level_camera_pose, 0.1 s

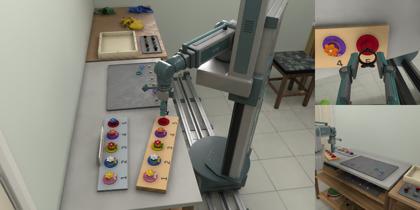R 27 843 1092, 0 100 0, 18 0 98, 35. Base. Camera 944, 0 59 80, 100 0 0
R507711523500600500518500598035 B500500500

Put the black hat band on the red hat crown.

R507713523500600500518500598000
